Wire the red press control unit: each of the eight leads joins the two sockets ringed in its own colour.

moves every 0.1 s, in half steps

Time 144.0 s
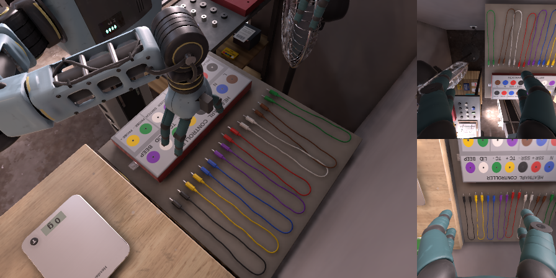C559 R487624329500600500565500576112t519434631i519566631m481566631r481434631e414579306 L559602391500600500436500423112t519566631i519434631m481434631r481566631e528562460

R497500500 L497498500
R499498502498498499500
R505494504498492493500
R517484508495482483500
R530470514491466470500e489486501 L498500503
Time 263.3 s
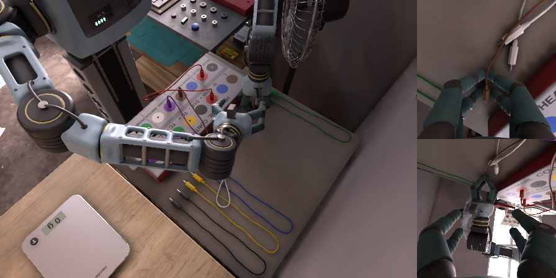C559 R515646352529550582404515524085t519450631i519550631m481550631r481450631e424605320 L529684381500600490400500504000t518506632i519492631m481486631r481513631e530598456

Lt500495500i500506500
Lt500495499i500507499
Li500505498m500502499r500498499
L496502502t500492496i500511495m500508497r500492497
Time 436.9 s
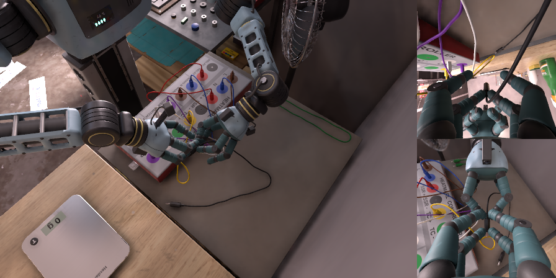C559 R480648329565574518542485410013t519485631i519514631m481512631r481490631e371593309 L490658332425550457541485410045t519530631i519470631m481492626r481509627e513626430

R459484468489480527500t500492500i500509500 L505488542503506487500
R471518453484466546500t500498500m500504500e547478492 L512478581506512474500
R484546446478456559500r500498500e595470487 L518464625511518458500
R493558445477452564500t500501500i500499500 L524458655514524447500
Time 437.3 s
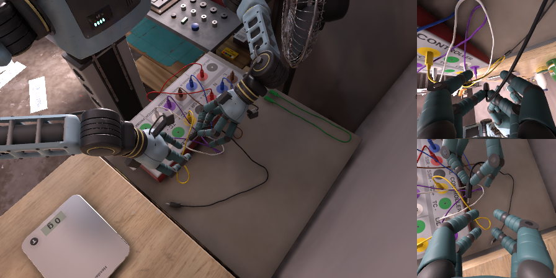C559 R475651321542588520561489421023t519480631i519520631m481517631r481483631e374590309 L492655345432563464533482407045t519530631i519470631m481492626r481509627e519624439

R495556452477456558500t500501500 L523450672515528440500
R494546462480464548500t500501500 L520450680516530438500
R494530475486478530500t500501500i500499500 L517448680516530438500
Rt500501500 L517450677517528440500
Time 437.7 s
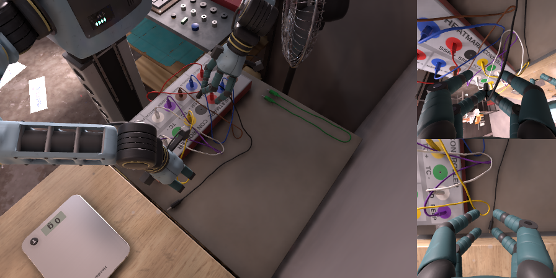C559 R474659315515597517576500435021t519482631i519518631m481517631r481483631e390588309 L496647374454586478512482402044t519530631i519470631m481492626r481509627e528614459

Ri500499500 L517452675517528440500
R499500502t500501500i500499500 L516456672519528441500
R499500502499500502500 L514466665518526443500
L513482656518526445500
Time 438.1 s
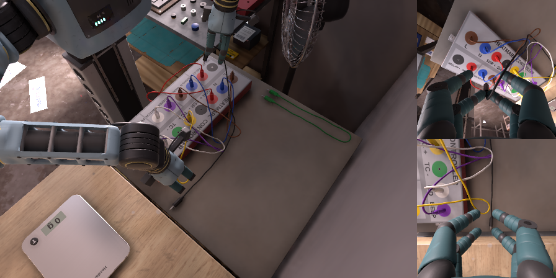C559 R474659315514598516576500435019t519483631i519518631m481517631r481483631e391588309 L499641402483598491493490401044t519530631i519470631m481492626r481509627e529604477

L510514631515522453500
R499498502 L507546603513518464500
L503580564509510479500
L501600531
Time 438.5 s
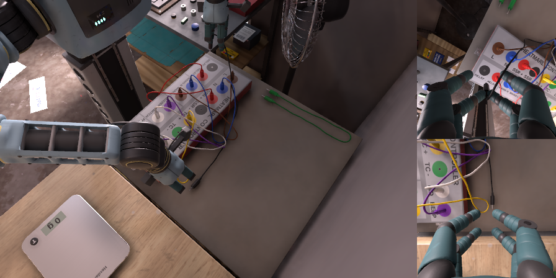C559 R474659315513598516576500435019t519483631i519517631m481517631r481483631e392588309 L501647418502600497483498401044t519530631i519470631m481492626r481509627e526603490

L498600512
L498584503
L498554503
hold
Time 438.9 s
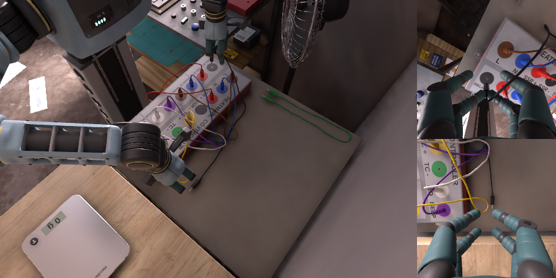C559 R474659315513598516576500435019t519483631i519517631m481517631r481483631e392588309 L501662419502600499482499402044t519530631i519470631m481492626r481509627e525608492

hold
hold
L497500500
hold
hold
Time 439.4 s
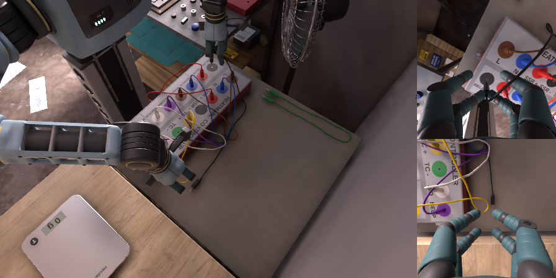C559 R474659315513598516576500435019t519483631i519517631m481517631r481483631e392588309 L501663419503600499482499402044t519530631i519470631m481492626r481509627e525608492

hold
R497500500 L497498500
hold
L498500499
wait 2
